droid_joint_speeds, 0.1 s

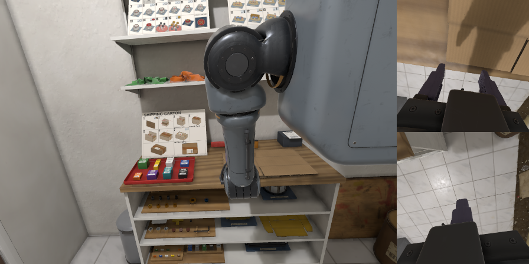R joints 103 82 -121 113 -72 -5 119, 358 -460 177, 0 0 -100, 0 -100 0, 0. L joints 11 -5 0 95 -17 -107 19, 488 192 87, 0 0 -100, 3 -100 0, 65. Torso joints 568. Base. Camera -328 284 545, 94 9 -34, 7 -100 -7

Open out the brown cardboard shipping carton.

[0.00, 0.00, 0.00, 0.00, 0.00, 0.00, 0.00, 1.00, 0.29, 0.17, 0.49, -0.50, -0.03, 0.22, -0.41, 0.65, 0.000, 0.000, 0.000, 0.00]
